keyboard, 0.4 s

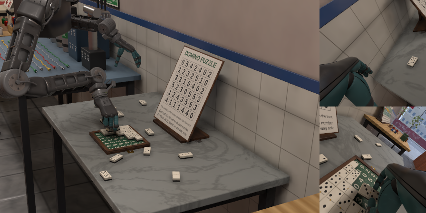R -185 711 1686, 0 100 0, 53 0 -85, 11, tips 17 29 106, 18 64 108, 6 45 63, -10 43 56. L -160 600 2306, 0 100 0, -100 0 6, 96, tips 15 12 123, 21 -106 124, 4 -106 125, -13 -107 122. Camera 755, 1 34 94, 100 -2 0

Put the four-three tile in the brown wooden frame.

R> a4 f6 w7 e4 x11
